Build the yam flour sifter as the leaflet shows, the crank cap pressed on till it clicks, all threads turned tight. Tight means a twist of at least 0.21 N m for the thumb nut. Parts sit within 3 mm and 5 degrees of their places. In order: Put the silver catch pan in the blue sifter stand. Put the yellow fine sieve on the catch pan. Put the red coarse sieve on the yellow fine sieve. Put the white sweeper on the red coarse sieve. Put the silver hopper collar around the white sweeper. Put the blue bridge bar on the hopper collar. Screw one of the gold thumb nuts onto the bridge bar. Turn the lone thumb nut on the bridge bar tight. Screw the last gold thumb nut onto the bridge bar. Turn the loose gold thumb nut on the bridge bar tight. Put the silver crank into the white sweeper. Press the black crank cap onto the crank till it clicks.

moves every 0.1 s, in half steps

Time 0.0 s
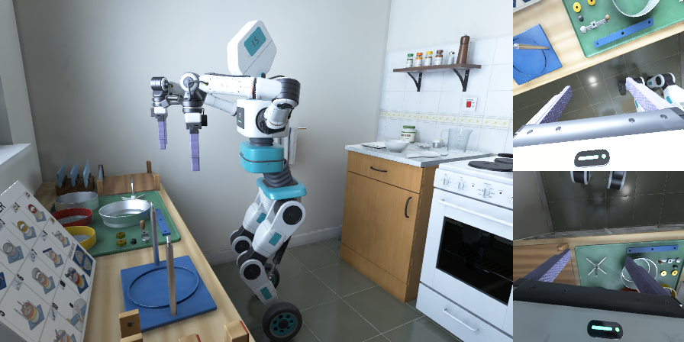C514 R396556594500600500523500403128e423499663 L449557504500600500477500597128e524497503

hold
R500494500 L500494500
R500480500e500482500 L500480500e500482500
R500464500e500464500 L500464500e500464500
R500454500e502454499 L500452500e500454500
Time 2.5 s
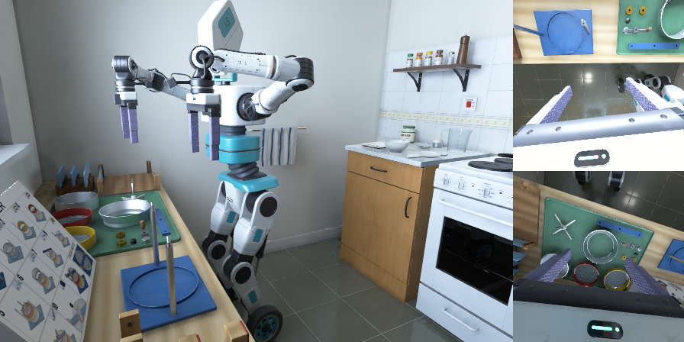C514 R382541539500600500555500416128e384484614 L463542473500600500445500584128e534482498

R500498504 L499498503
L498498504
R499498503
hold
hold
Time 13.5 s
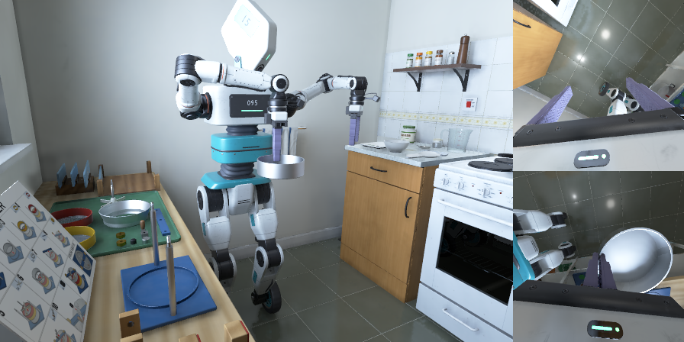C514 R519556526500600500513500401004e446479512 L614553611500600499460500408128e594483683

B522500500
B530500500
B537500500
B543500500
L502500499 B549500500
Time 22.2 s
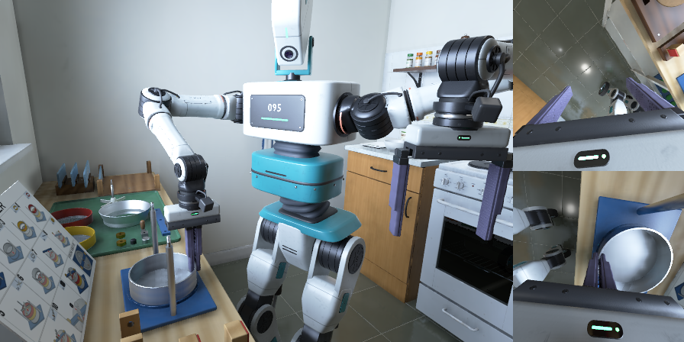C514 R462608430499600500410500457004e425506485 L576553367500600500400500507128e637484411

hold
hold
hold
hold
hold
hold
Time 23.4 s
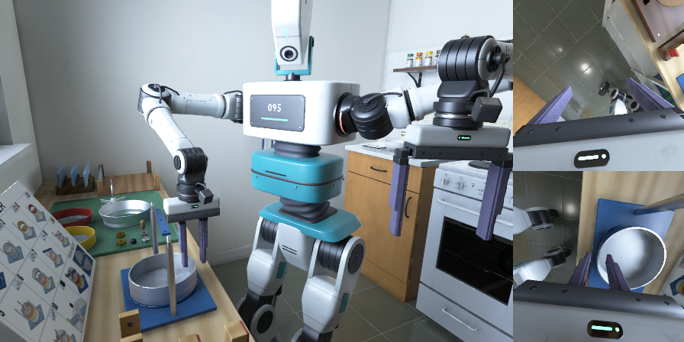C514 R461602430499600500410499456036e424502486 L576553367500600500400500507128e637484411

R457454503502502499500
R425470504500504500500
R401482507500506500500
R394482511500508500500
R394482519500508500500e478490549
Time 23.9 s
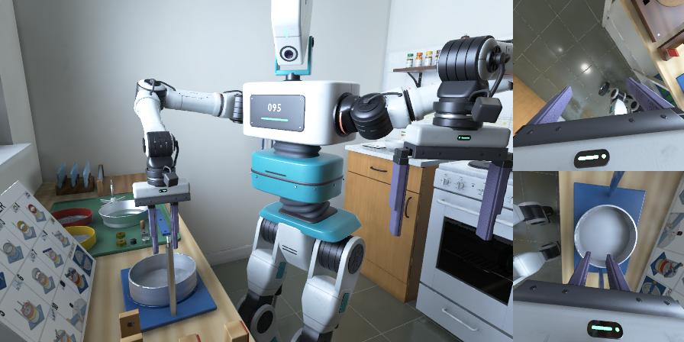C514 R444594431500600500408500460036e418499498 L576553367500600500400500507128e637484411

R395482525500506500500
R397482531500506500500
R399480534501506502500
R401480542501508502500
R406482549500508500500
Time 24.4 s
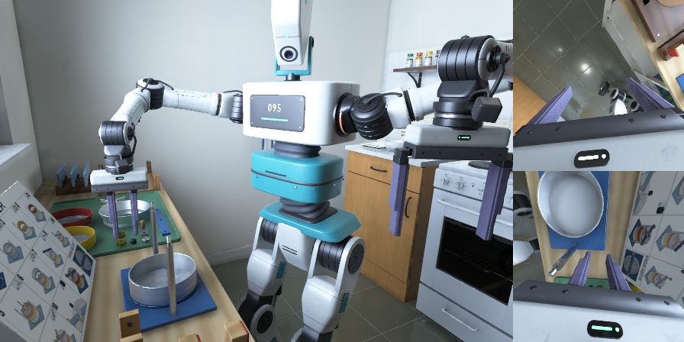C514 R415589439500600500406500465036e413498512 L576553367500600500400500507128e637484411

R410482556500506500500
R412482559500506500500
R415484564501508502500e495494553
R419490571501508502500e496498554
R428508573500506500500e497506552
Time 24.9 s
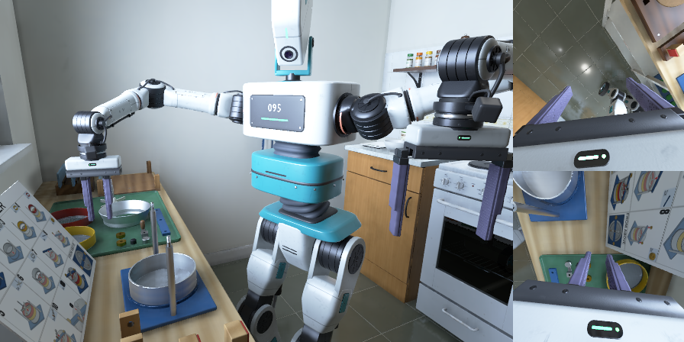C514 R389584457500600500404500473036e411498527 L576553367500600500400500507128e637484411

R436536575500506500500
R445556571501506502500
R449564569501504502500
R458558557500504500500
R468544543
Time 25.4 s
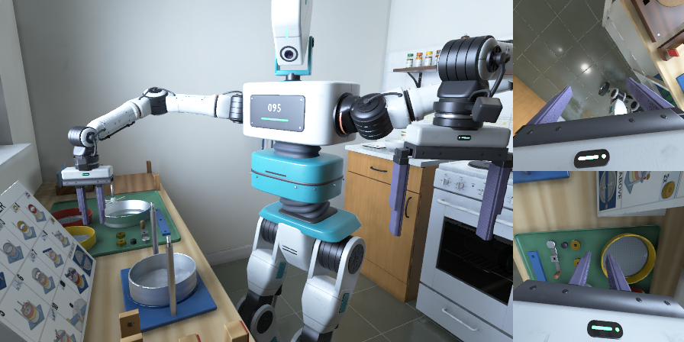C514 R374598476500600500403500477036e410505537 L576553367500600500400500507128e637484411

R481526526
R492510510
hold
hold
hold
hold
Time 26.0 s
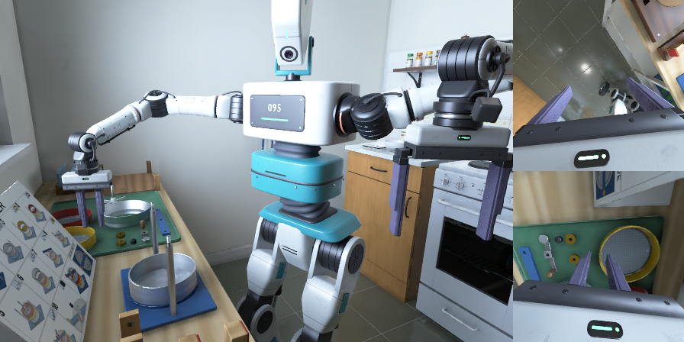C514 R372601479500600500403500478036e410507538 L576553367500600500400500507128e637484411

hold
R501500497
hold
hold
hold
R497514499500502500500
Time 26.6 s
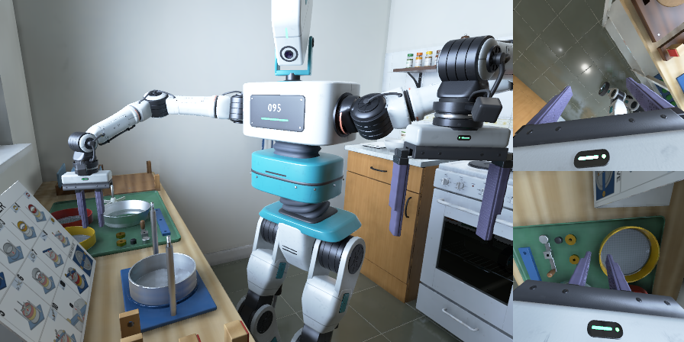C514 R372601479500600500403500478036e410507538 L576553367500600500400500507128e637484411

R494528499
R494540499
R496546498
R499542498
R500532500
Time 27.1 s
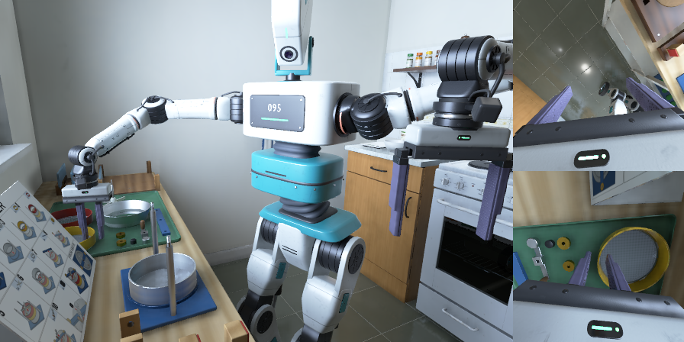C514 R371612478500600500402500478036e410512534 L576553367500600500400500507128e637484411

R499518503
R500506500
hold
hold
R500500500500500500465
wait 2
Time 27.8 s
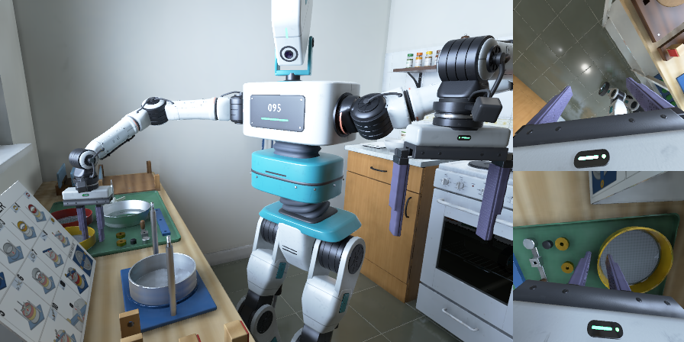C514 R371613478500600500402500479036e410513534 L576553367500600500400500507128e637484411

hold
hold
hold
R500496500
R501478502
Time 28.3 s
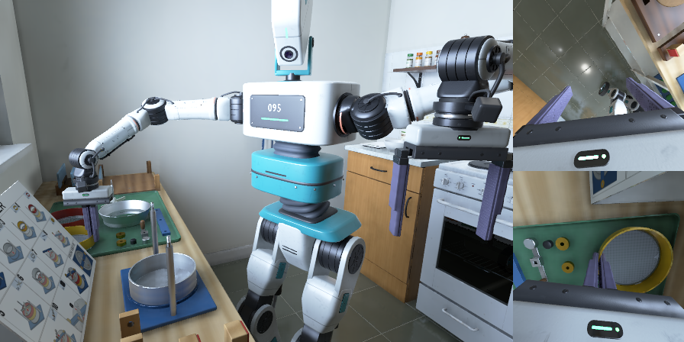C514 R371613479500600500402500478004e410513534 L576553367500600500400500507128e637484411

R503456501
R508438502
R517426501500498500500e503458524
R526412505
R536402506
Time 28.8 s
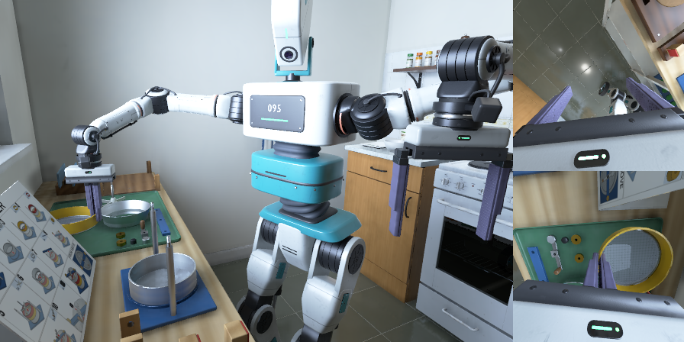C514 R374596479500600500402500478004e411504541 L576553367500600500400500507128e637484411

R546402509502498499500
R555408509502496499500
R574428506502496499500
R594446503500494500500
R603458500499494498500
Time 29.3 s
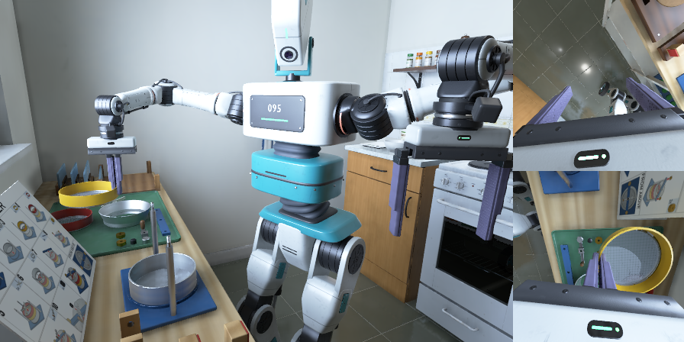C514 R395573481499600499403499474004e414497553 L576553367500600500400500507128e637484411

R603462492501494497500
R603462483501492497500e503476493
R602460475501492497500
R600460468501494497500
R598462461500494500500
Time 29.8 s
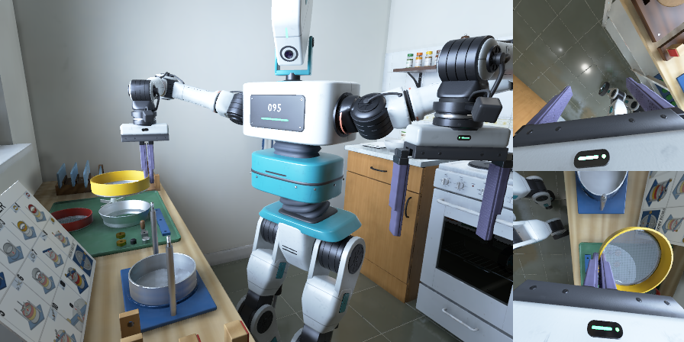C514 R422562475500600500405500468004e415492551 L576553367500600500400500507128e637484411

R594470451500492500500
R594480442499492498500e501458422
R586490430499494498500
R579496423499494498500
R572500415499492498500
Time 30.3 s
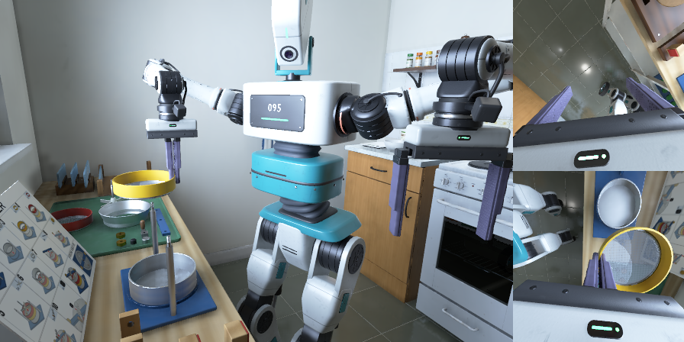C514 R446559457500600501408500462003e415482528 L576553367500600500400500507128e637484411

R566500410499492498500e523482392
R560500404497494499500e531486394
R554506405497494499500e534496399
R541536418e527514415
R528568438497496499500e520532429
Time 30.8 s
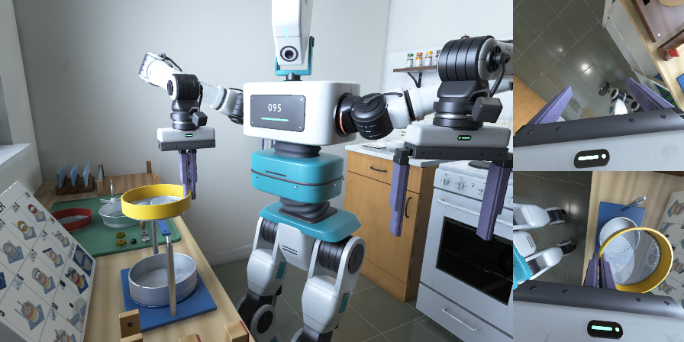C514 R460564434500600501410501457003e423480500 L576553367500600500400500507128e637484411

R513592464e507544451
R504604483e501548467
R500602493
R500590496
R501570497
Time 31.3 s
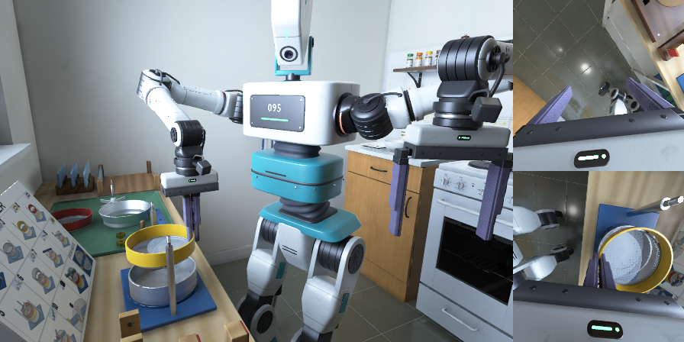C514 R462590430501600500410501456003e424493490 L576553367500600500400500507128e637484411

R499552498
R499526498
R500508500
hold
hold
R500508500499500503500
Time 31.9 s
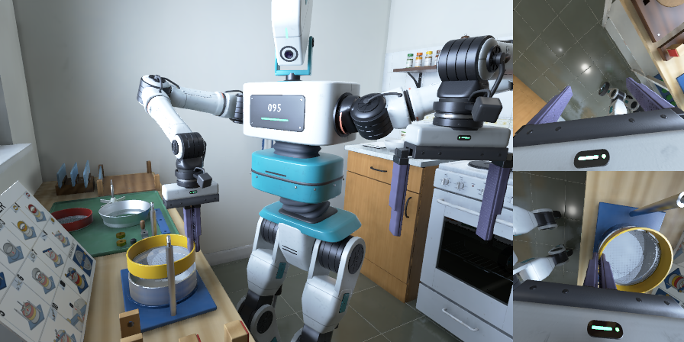C514 R462595430501600500410500456004e424497488 L576553367500600500400500507128e637484411

R499516498
R500520500
R498518501501500502500
R498516501
R500514500
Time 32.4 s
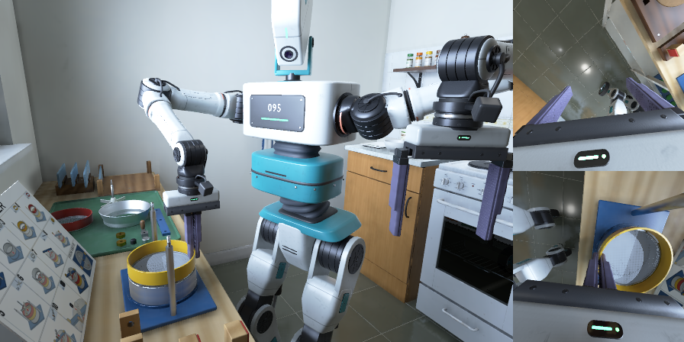C514 R462599430499600500410499456004e425499486 L576553367500600500400500507128e637484411

hold
hold
hold
R500502500500500500533
hold
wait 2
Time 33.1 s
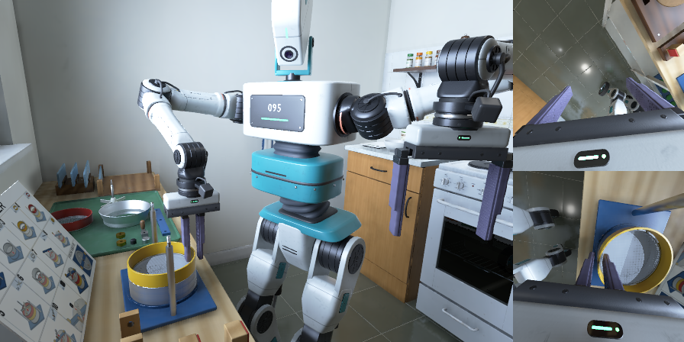C514 R462601430499600500410499456031e425500486 L576553367500600500400500507128e637484411

hold
hold
R500488500
R500468500
R497448502
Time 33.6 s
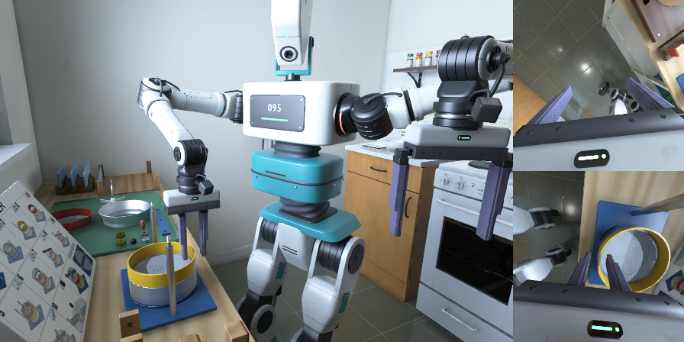C514 R462597430499600500410499456037e425498487 L576553367500600500400500507128e637484411

R493438507
R481432514500502500500
R463430528502508499500e483458548
R449428536502510499500e480456562
R444424539500512500500
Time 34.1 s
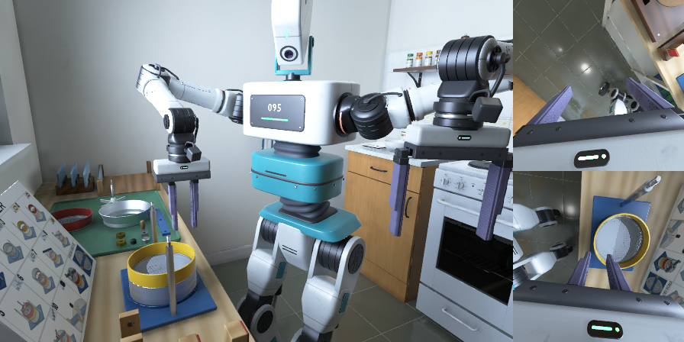C514 R456581434499600500409499460037e421487498 L576553367500600500400500507128e637483411

R439426542500512500500
R435432547502512499500
R429450553503514501500
R420474557503514501500
R415500560502516499500
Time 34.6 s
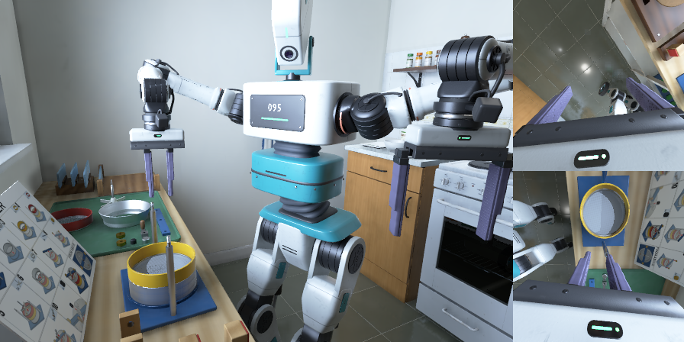C514 R436564449499600500404499472037e415483520 L576553367500600500400500507128e637483411

R415516560500516500500e489516573
R417528560501516502500
R418534558501516502500
R418538558501516502500
R419538559501516502500
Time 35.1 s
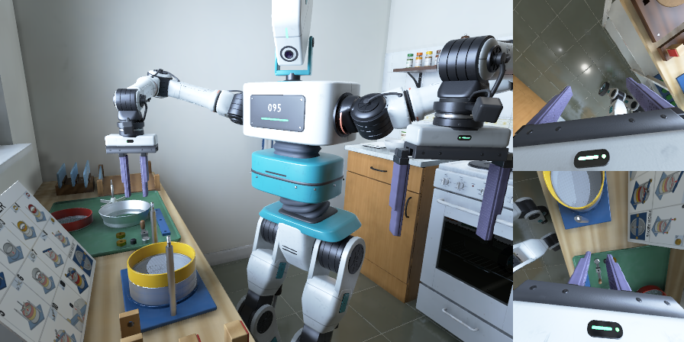C514 R415570463500600500401500486037e413490539 L576553367500600500400500507128e637484411

R419536559501516502500
R418536558500516500500e503522543
R420538557500516500500e504518537
R420536557501516502500
R419538559501514502500
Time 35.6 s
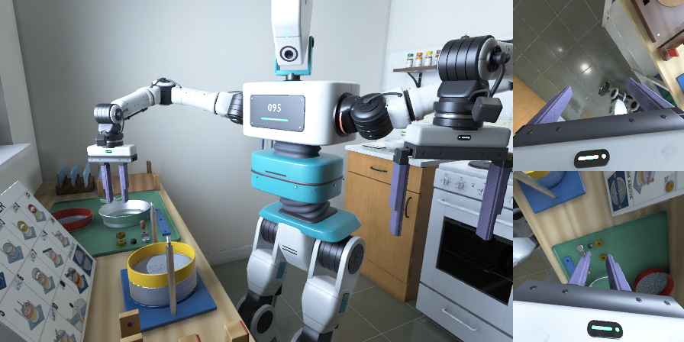C514 R391581481500600500400500502037e413497551 L576553367500600500400500507128e637484411

R418538558501514502500
R418538558500516500500
R420536557500516500500
R420536557501516502500
R420536557501516502500
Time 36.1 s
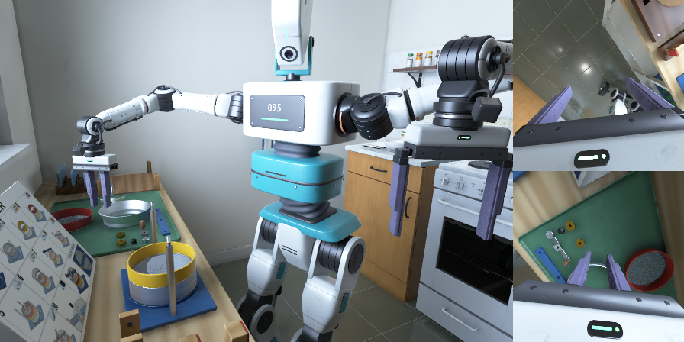C514 R371590495501600500401501515037e413503553 L576553367500600500400500507128e637484411

R420536557501514502500
R420536557499514503500
R431532548499514503500
R449524536501510502500
R470514521501506502500
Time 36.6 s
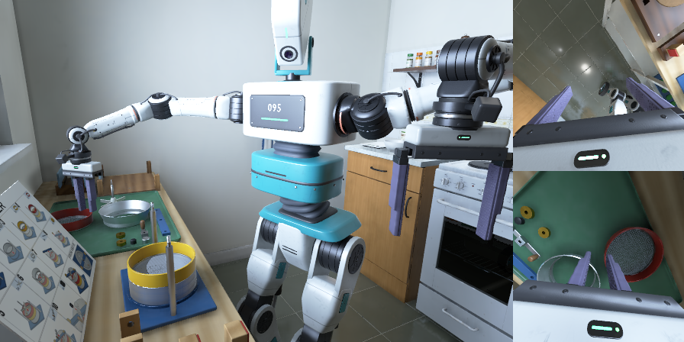C514 R351600510501600500404501529037e411510546 L576553367500600500400500507128e637484411

R486504508
hold
hold
hold
R495514496
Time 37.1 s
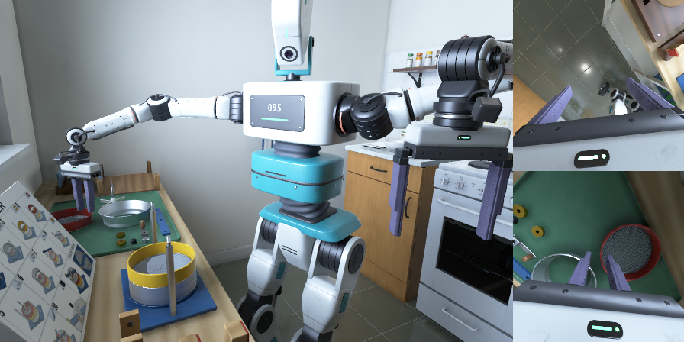C514 R348601512500600500405500530037e411511545 L576553367500600500400500507128e637484411

R490528495
R490542495
R492548498
R497544499
R499532498
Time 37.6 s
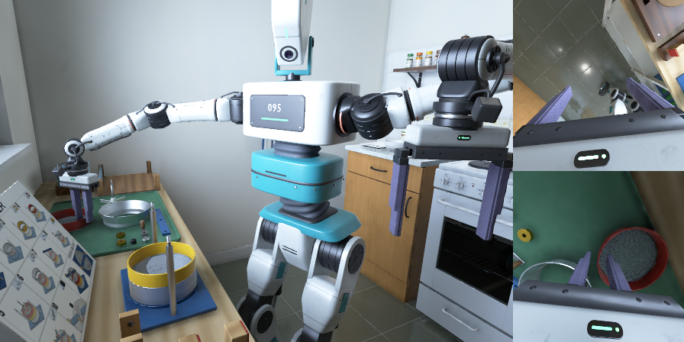C514 R346610511500600500405500530037e410517538 L576553367500600500400500507128e637484411

R500518500
hold
hold
hold
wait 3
R498500501
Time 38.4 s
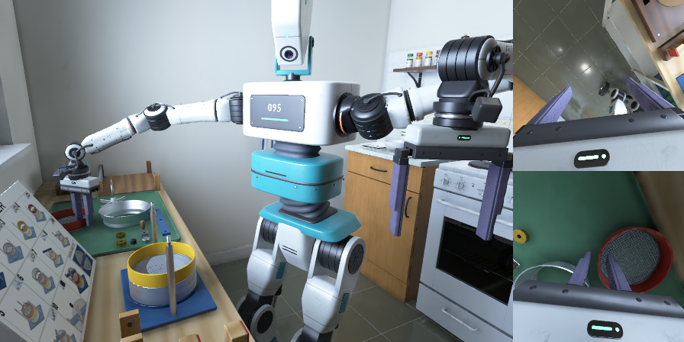C514 R346614511500600500405500530037e410519538 L576553367500600500400500507128e637484411

hold
hold
R500500500500500500464
hold
hold
hold
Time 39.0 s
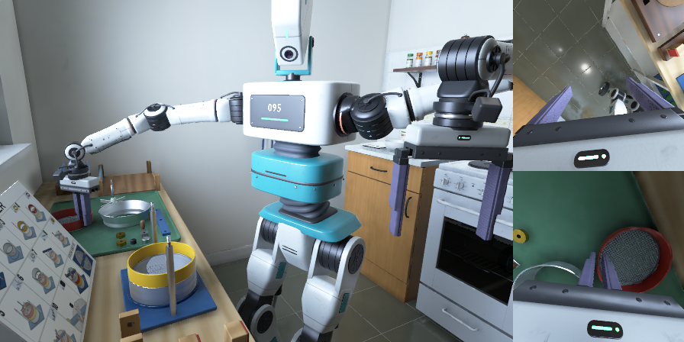C514 R346613511500600500405500530005e410519537 L576553367500600500400500507128e637484411

hold
hold
R501496502
R503480501
R503458498
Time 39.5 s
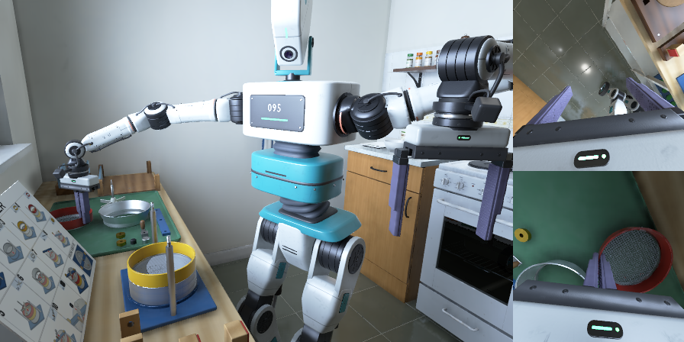C514 R346611511500600500405500530004e410518539 L576553367500600500400500507128e637484411

R513438490500498500500
R524426483500494500500
R542424469500492500500
R559428459499490498500
R571436451499486498500
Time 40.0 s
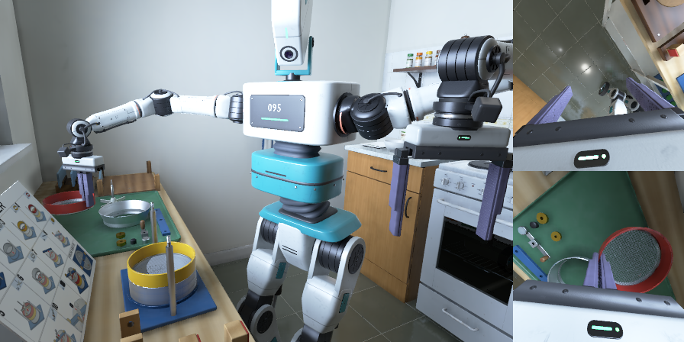C514 R357591503499600500403499523004e412506550 L576553367500600500400500507128e637484411

R576444448501484497500e509468523
R578448444502486499500
R579448442500486500500
R580448443499484498500
R580448446501484497500
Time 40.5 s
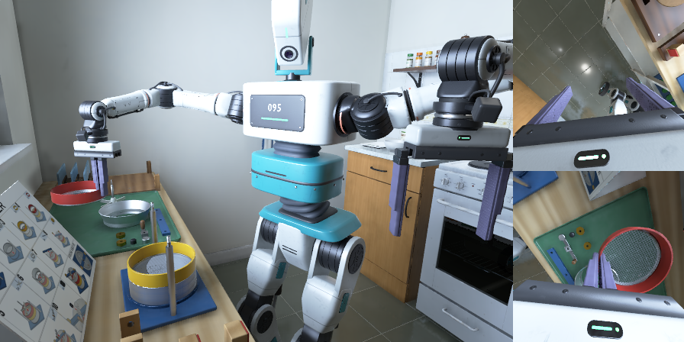C514 R378577488499600500400499509004e414500554 L576553367500600500400500507128e637484411

R578448444501486497500
R579450442499486498500
R582454442499484498500e499468472
R584460441502484499500
R585470440500484500500
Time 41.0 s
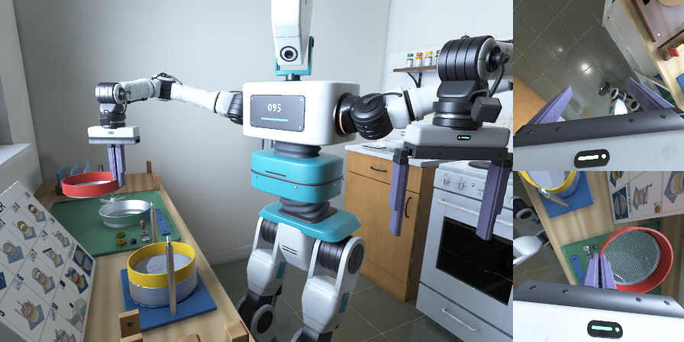C514 R400565473499600501400499495003e414492547 L576553367500600500400500507128e637484411

R587482439499484498500
R588488436499482498500
R589492435499482498500
R590492437500484500500e505476431
R589490438500484500500e509474426
